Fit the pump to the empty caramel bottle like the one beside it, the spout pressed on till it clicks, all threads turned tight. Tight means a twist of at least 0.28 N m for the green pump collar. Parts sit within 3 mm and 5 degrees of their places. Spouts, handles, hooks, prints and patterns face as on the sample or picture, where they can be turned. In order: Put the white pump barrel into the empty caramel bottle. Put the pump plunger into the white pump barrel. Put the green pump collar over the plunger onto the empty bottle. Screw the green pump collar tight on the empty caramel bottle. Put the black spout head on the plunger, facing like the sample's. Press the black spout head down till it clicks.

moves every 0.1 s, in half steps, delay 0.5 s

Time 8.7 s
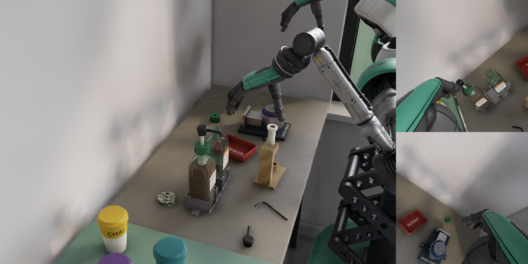C531 R579607579500600500408500540096t515488623i521606624m504606625r487607622l472604602e635577647 L537628487500600500591500459096t515512623i521394624m504394625r487393622l472396602e610637445

hold
B500502501
B499508502
B498517505
B497526507
B497533510
B496540512
B495545514
B495550514
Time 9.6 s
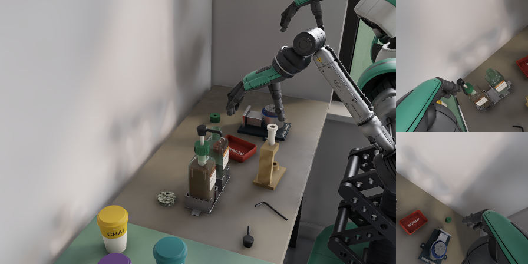C531 R578607578500600499408500540096t515488623i521606624m504606625r487607622l472604602e635577646 L536627486499600500591500459096t515512623i521394624m504394625r487393622l472396602e610637443

B495552515
L501500497 B494554516
B494554516
B494553516
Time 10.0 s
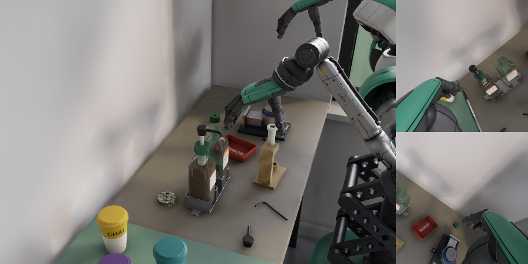C531 R573607561500600500407500537096t515488623i521606624m504606625r487607622l472604602e628577633 L534628468500600500593500462096t515512623i521394624m504394625r487393622l472396602e609637430

B495550515
B495545514
B496540512
B496534510
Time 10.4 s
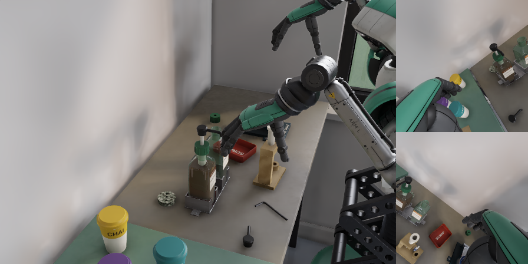C531 R566607535500600500405500533096t515488623i521606624m504606625r487607622l472604602e619577610 L532628440500600500594500466096t515512623i521394624m504394625r487393622l472396602e609637407

B497526507
B498518505
B499509503
hold
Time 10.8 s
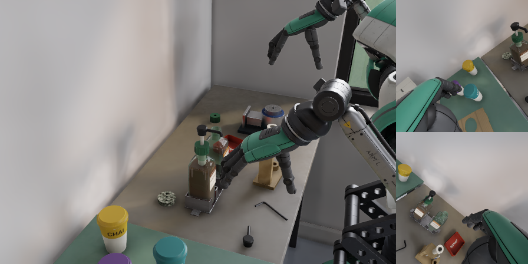C531 R561607511500600500404500529096t515488623i521606624m504606625r487607622l472604602e610577588 L531628415500600500596500470096t515512623i521394624m504394625r487393622l472396602e609637384

hold
hold
hold
hold
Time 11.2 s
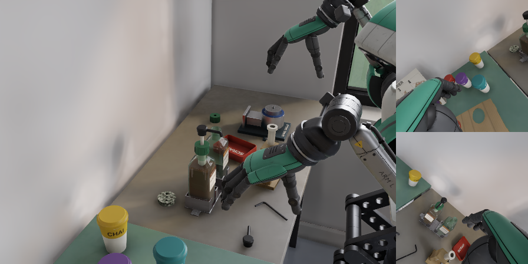C531 R560607499500600500404500527096t515488623i521606624m504606625r487607622l472604602e606577576 L531628403500600500596500472096t515512623i521394624m504394625r487393622l472396602e610637372

hold
hold
hold
hold
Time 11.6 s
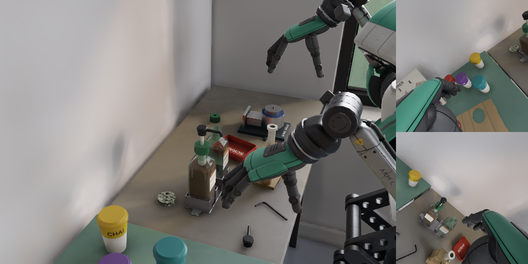C531 R560607500500600500404500527096t515488623i521606624m504606625r487607622l472604602e606577575 L531627404500600500596500472096t515512623i521394624m504394625r487393622l472396602e610637371

Ri499500500m500491500r500498500
Ri497500500m500470494r500475500l501490505
Ri495500500m501447474r501445484l504460505
Ri495500500m502448453r502440459l507438484
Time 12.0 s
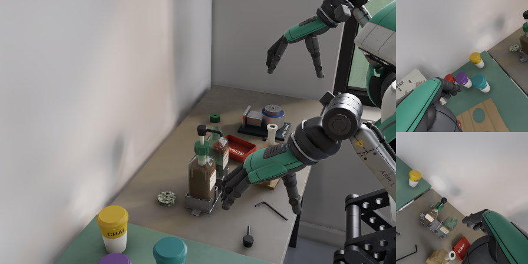C531 R560607500500600500404500527096t515488623i521606624m504606625r487607622l472604602e606577575 L531628403500600500596500472096t515512623i521394624m504394625r487393622l472396602e610637371

Rm502468456r503460446l506447457
Rr501486460l503474455
Rm501499492r501498482l500496471
Rm500500498r500500495l500501491
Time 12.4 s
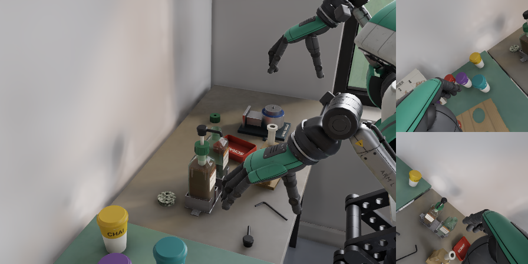C531 R560607500500600500404500527093t515488623i519606624m504586623r487592622l472599605e606577575 L531628403500600500596500472096t515512623i521394624m504394625r487393622l472396602e610637371

Rl501500496
Rt500502501i500494502
R498512508500504500500t500507502i500487502
R495530521500510500500t500512501i500484501
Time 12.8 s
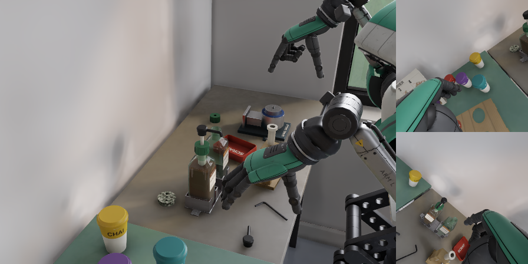C531 R560607500500600500404500527071t515488623i515605624m506543575r490540569l479538566e606577575 L531628403500600500596500472096t515512623i521394624m504394625r487393622l472396602e610637371

R489552537500518500500t500513501i500488500
R486568548500524500500t500510500i500491499
R486578555500530500500i500495500
R485582556500534500500t500503498i500495500e498516526
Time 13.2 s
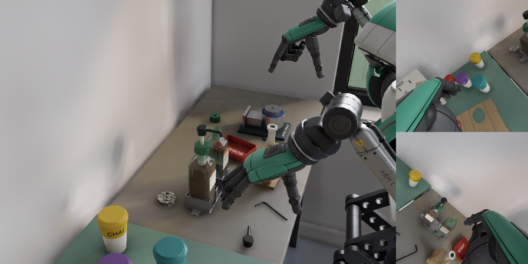C531 R560607500500600500404500527069t515488623i515603625m506544575r490540566l479539560e606577575 L531628403500600500596500472096t515512623i521394624m504394625r487393622l472396602e610637371

R485584553500536500500t500508499e496516519
R486584551500536500500t500507500i500490499m500500499e491518516
R488582547502532499500t500501500i500499500e487520513
R488572539502526499500t500502500e488518511
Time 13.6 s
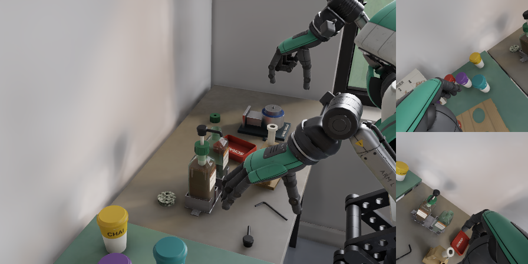C531 R557619508500600500408500540046t515503626i515586625m506544575r490540566l479539560e605580580 L531628403500600500596500472096t515512623i521394624m504394625r487393622l472396602e610637371

R494560526500518500500
R497546517500514500500m500500501
R498528508
R499510503
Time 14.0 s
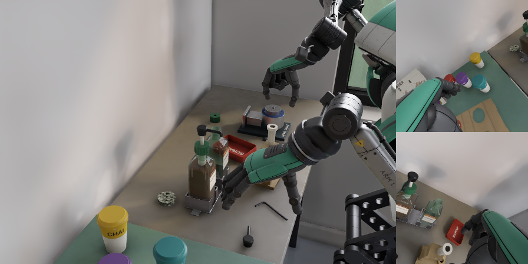C531 R554636519500600499421500562036t515510624i515579625m506544574r490540566l479539560e604584584 L531628403500600500596500472096t515512623i521394624m504394625r487393622l472396602e610637371

hold
hold
hold
hold
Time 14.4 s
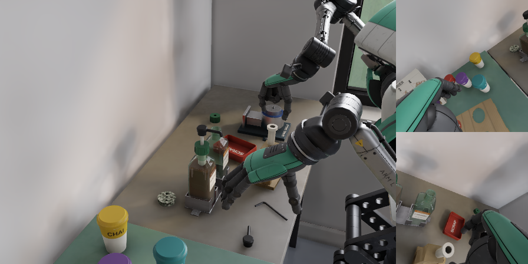C531 R553648524500600500430500572037t515511624i515582625m506544574r490540566l479539560e601588586 L531628403500600500596500472096t515512623i521394624m504394625r487393622l472396602e610637371

R500520500t500504500i500496500
R499540498t500505500i500495500
R499550498i500495500
R500542500t500504500i500495500
R501526502t500504500i500495500
Ri500495500
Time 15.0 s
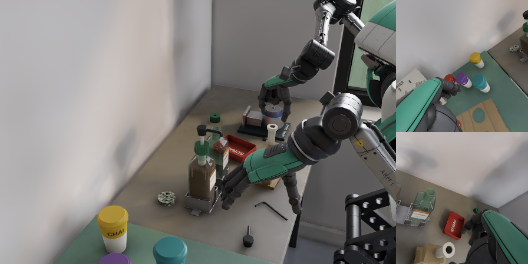C531 R553649524500600500430500572037t515511624i515582625m506544575r490540566l479539560e601588586 L531628403500600500596500472096t515512623i521394624m504394625r487393622l472396602e610637371

Rt500504500i500495500
Rt500504500i500495500
Rt500504500i500495500
R500500500t500504500i500495500
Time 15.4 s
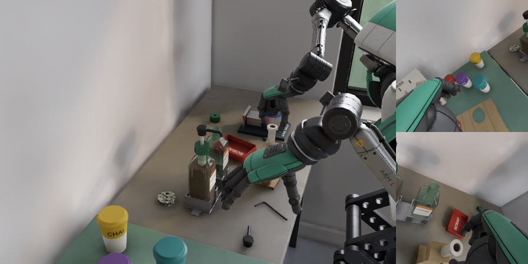C531 R553657524500600500430500572029t515516624i515576625m506544575r490540566l479539560e598592586 L531628403500600500596500472096t515512623i521394624m504394625r487393622l472396602e610637371

Rt500504500i500495500
Rt500504500i500495500
Rt500504500i500495500
Rt500505499i500494498m500500499
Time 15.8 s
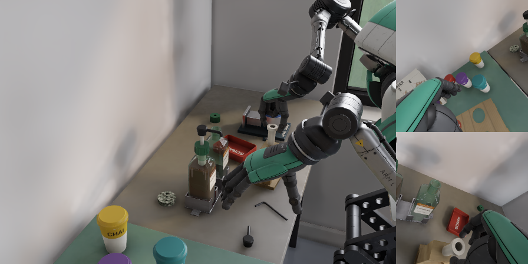C531 R553658524500600500430500572022t515520624i515571625m506544575r490540566l479539560e598592586 L531628403500600500596500472096t515512623i521394624m504394625r487393622l472396602e610637371

R500498500t500512497i501488496m500500497r500500497l500500498
R500486500t501518495i502484494l501500497e508490497
R500470500m500500497r500500497
R500448500t502518495i503484495m500500497r500500497l501501497
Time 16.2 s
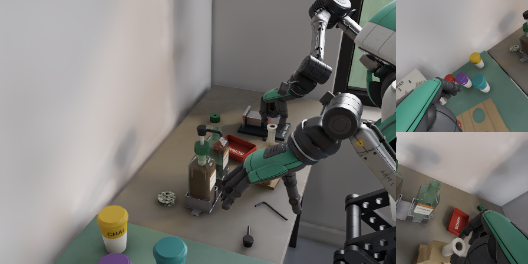C531 R553659524500600500430500572016t515524625i516566626m506544575r490540566l479539560e598592586 L531628403500600500596500472096t515512623i521394624m504394625r487393622l472396602e610637371

R500428500500496500500m500500497r500500497
R500410500500492500500m500500497l500500498
R500402500500488500500i502483495m500500497r500500497l500500498e531474506
R497398499500486500500e531472503
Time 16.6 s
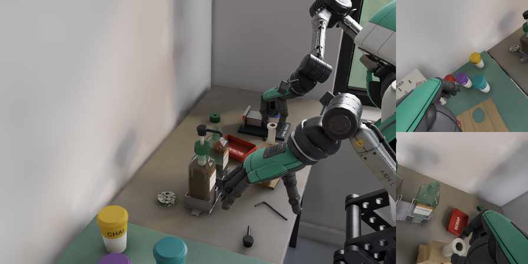C531 R553657524500600500430500572014t515525624i515564625m506544572r490540563l479539558e599591586 L531628403500600500596500472096t515512623i521394624m504394625r487393622l472396602e610637371

R490398500500484500500m500500497r500501497l500501498
R463412499500484500500
R436428498500484500500m500500497l500501498
R415444495500484500500
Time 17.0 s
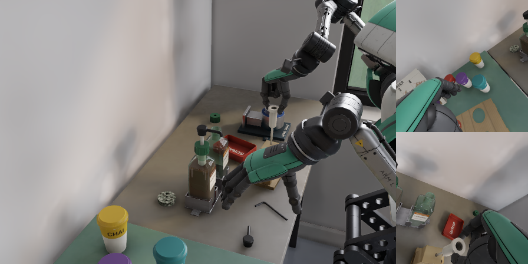C531 R553641524500600500427500569013t515526624i516564625m506544569r490540560l479539555e603588587 L531628403500600500596500472096t515512623i521394624m504394625r487393622l472396602e610637371

R407452495501484502500m500501498r500501499l500501499
R405460495501484502500e471502461
R406468496499484503500e472504459
R411478497499486503500r499501499l500501499e470508460
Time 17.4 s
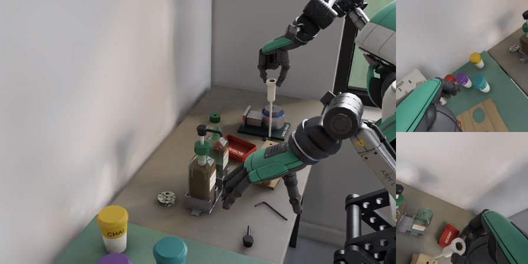C531 R548622524500600500420501560013t515526624i515564626m506544565r490541558l479540553e607583586 L531627403500600500596500472096t515512623i521394624m504394625r487393622l472396602e610637371

R421490498499490503500e470514462
R440502497499494503500e477512472
R459516496501496502500
R479512497501496502500
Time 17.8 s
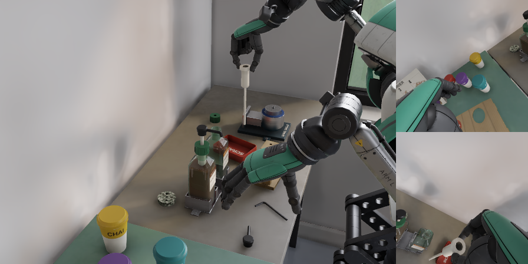C531 R526611523501600500413501549014t515526624i515564626m506545563r490541557l478541551e600584577 L531628403500600500596500472096t515512623i521394624m504394625r487393622l472396602e610637371

hold
R501500502498500501500
hold
R502502499
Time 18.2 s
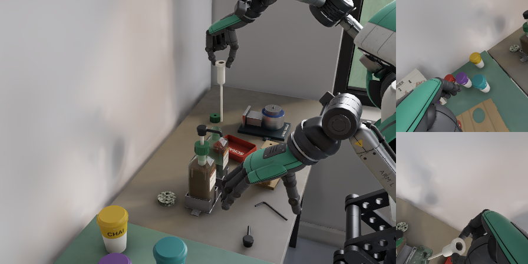C531 R514611523501600500411501545014t515526624i515564626m506545563r490542556l478542551e595586572 L531628403500600500596500472096t515512623i521394624m504394625r487393622l472396602e610637371

R502520496498500504500
R504544495497500507500
R503568498499500506500
R500582500e494520523
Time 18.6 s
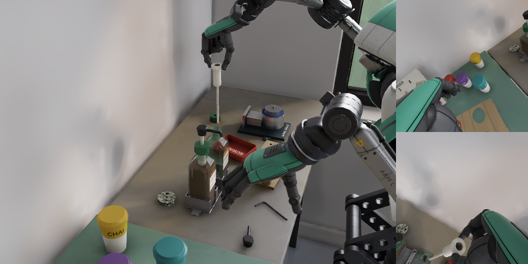C531 R513612523500600500410500544014t515526624i515564626m506545563r490542556l478542551e594587571 L531628403500600500596500472096t515512623i521394624m504394625r487393622l472396602e610637371

R500590500e492522520
R502588499e490524517
R502578499e490524514
R502564499e491520508
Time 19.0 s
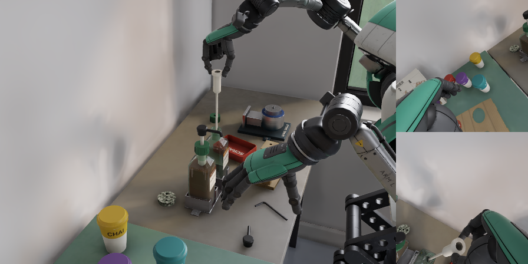C531 R513618522497600499410498544014t515526624i515564626m506545563r490542556l478542551e594589574 L531628403500600500596500472096t515512623i521394624m504394625r487393622l472396602e610637371

R500548500
R500536500
R500532500
R503532501t501516496i503482494r500501500
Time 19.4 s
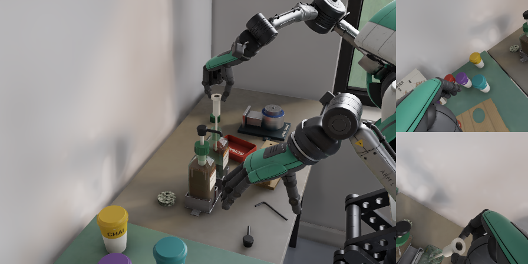C531 R513638522497600499410497544014t515526624i515564626m506545563r490542556l478542551e592595579 L531628403500600500596500472096t515512623i521394624m504394625r487393622l472396602e610637371

R502532499
R500530500
R500532500
R500532500
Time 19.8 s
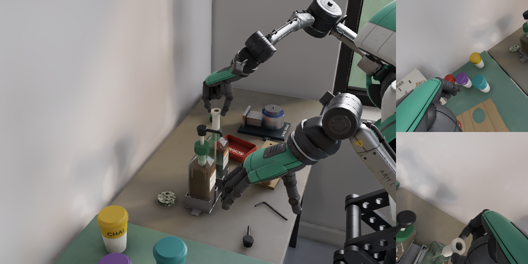C531 R513646522497600499410497544014t515526624i515564626m506545563r490542556l478542551e591597580 L531628403500600500596500472096t515512623i521394624m504394625r487393622l472396602e610637371

R500528500e497504499
R502522499
R502510499
hold
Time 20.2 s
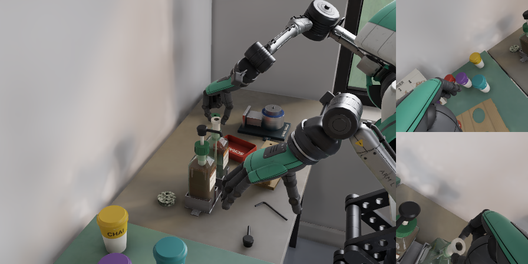C531 R513653522497600499410498544014t515526624i515564625m506545563r490543556l478542551e590600581 L531628403500600500596500472096t515512623i521394624m504394625r487393622l472396602e610637371

hold
R500504500t500513497i502487496
Rt500504499i501495499
Rt500499500i500501500
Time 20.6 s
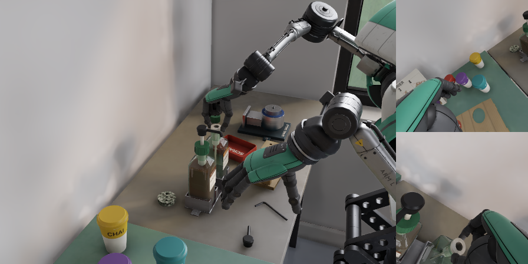C531 R513658522497600499410497544014t515526624i515564625m506545563r490543556l478542551e589601581 L531628403500600500596500472096t515512623i521394624m504394625r487393622l472396602e610637371

Rt500498500i500501500
Rt500498500i500502500
R501498502t500498500i500502500
R501486502t500496500i500506500m500500502r500499501l500499501
R504472502m500499505r500499502
R521464505t500499500m500498507r500498506l501498505
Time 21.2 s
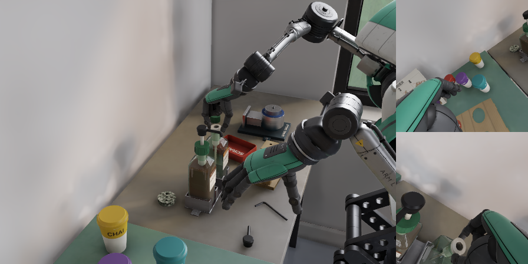C531 R513658522496600499410497544015t515525624i515565626m506545563r490543556l478542551e589601581 L531628403500600500596500472096t515512623i521394624m504394625r487393622l472396602e610637371

R541466511497500499500i500501500m500499508r500499504l501499504
R568484519494500502500r500498504l501499506
R589510524492500503500m500500502r500498503e546492561
R597528526491500501500m500500502r500499503l500499504e550498563
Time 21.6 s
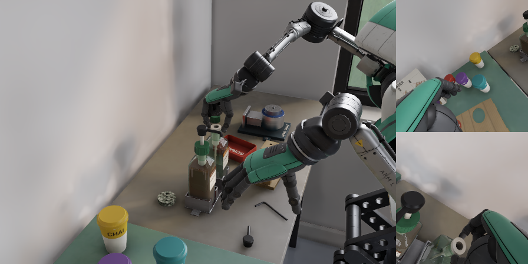C531 R513657522497600499410497544021t514522624i515570626m506545564r490542556l478542551e589601581 L531628403500600500596500472096t515512623i521394624m504394625r487393622l472396602e610637371

R596536524493500500500l500500502
R592542525493500500500r500500502l500500501
R588546523493500500500r500500502
R577548521493500500500
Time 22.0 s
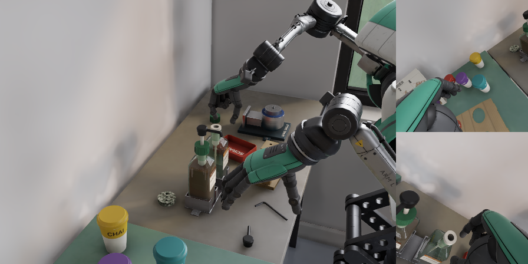C531 R520652524496600497410498544022t515521624i515573626m506543572r490541561l478540556e594599586 L531628403500600500596500472096t515512623i521394624m504394625r487393622l472396602e610637371

R564546517494500499500r500501501e528516531
R546542510497500499500
R528534505497500499500
R514522503
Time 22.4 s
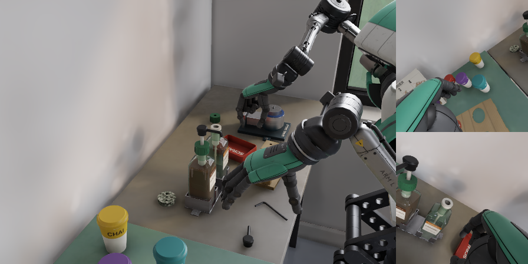C531 R540659529494599492410498544021t515521624i515573626m506543574r490539564l478539559e604600599 L531628403500600500596500472096t515512623i521394624m504394625r487393622l472396602e610637371

hold
hold
hold
R498520504t500504500i500494500
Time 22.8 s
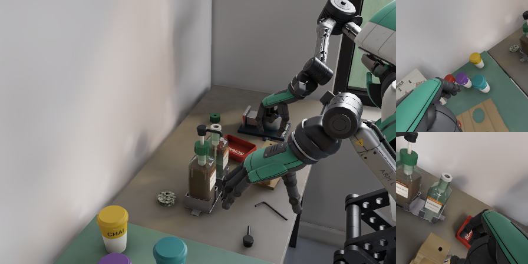C531 R553668532493599488410499544021t515521624i515573626m506543574r490540566l478539559e610604606 L531627403500600500596500472096t515512623i521394624m504394625r487393622l472396602e610637371

R493542507
R493558507t500504501i500494500
R496560505t500504500i500494499e483522497
R501554502t500504500i500494500e483518492
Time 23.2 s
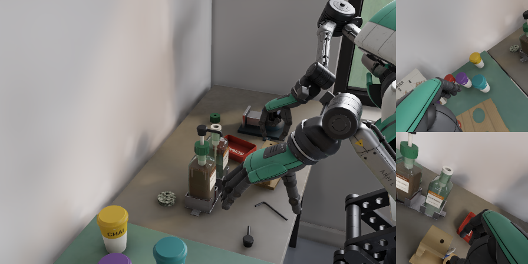C531 R555671532494599487410500544021t515521624i515573626m506543574r490540566l478539559e610605607 L531628403500600500596500472096t515512623i521394624m504394625r487393622l472396602e610637371

R502544499t500505500i500494500
R502524499t500504500i500496500
Rt500504500i501494500
Rt500505500i501494500
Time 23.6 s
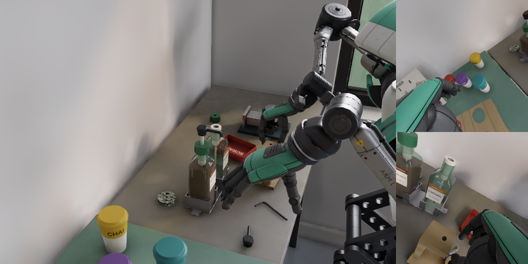C531 R554680534494599487410500544015t515525625i515567626m506543574r490540566l478539559e608609607 L531628403500600500596500472096t515512623i521394624m504394625r487393622l472396602e610637371

Rt500505500
Rt500505500i501494500
Rt500505500i500495500
Rt501504499i501495498
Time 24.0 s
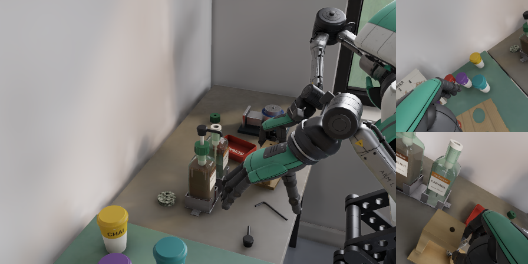C531 R554688534494599487410500544006t515530624i515560626m506543574r490540566l478539559e605612607 L531628403500600500596500472096t515512623i521394624m504394625r487393622l472396602e609638371

Rt501506498i501494497m500500497r500500497l501500498
hold
Rt500509498i501491498m500500497r500500497l501500497
R500496500m500500497r500500497
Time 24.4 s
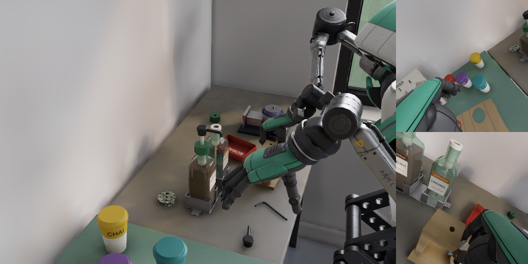C531 R554687534494599487410500544000t515534625i516555626m506543574r490540566l478539559e605612607 L531628403500600500596500472096t515512623i521394624m504394625r487393622l472396602e610638371

R500484500m500500497r500500497l500500498
R498466501
R491442508500494500500t502509497m500500497r500501498l500501498
R480422516500484500500e548472521
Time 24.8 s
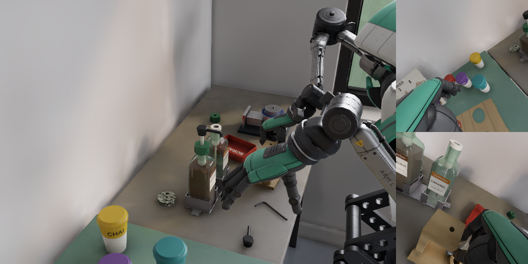C531 R554687534494599487410500544000t515535625i516555626m506543571r490540564l479540557e605612607 L531628403500600500596500472096t515512623i521394624m504394625r487393622l472396602e610638371

R461410521500476500500
R444406521500470500500
R431410515500466500500
R424414508500464500500
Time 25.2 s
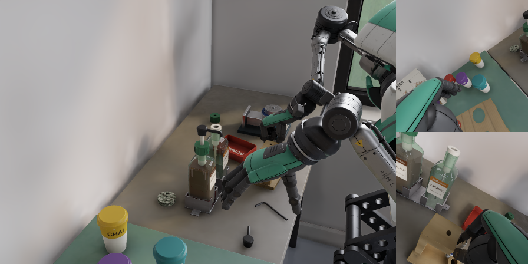C531 R554683534494599487410500544000t514535625i516553626m507543568r490540561l479540555e607611607 L531628403500600500596500472096t515512623i521394624m504394625r487393622l472396602e610638371

R420418496500462500500e484484484
R419420484500462500500
R418424471501464502500
R418434461499466503500
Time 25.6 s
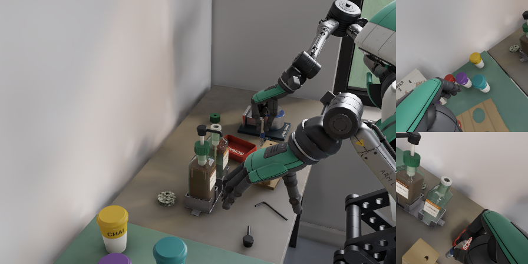C531 R545664538496599486404500527000t515535625i516553626m507543566r490541560l479541554e616607611 L531628403500600500596500472096t515512623i521394624m504394625r487393622l472396602e610637371

R427446453498470501500
R441460448500474500500
R461480449501480502500e460494455
R478498457499488503500
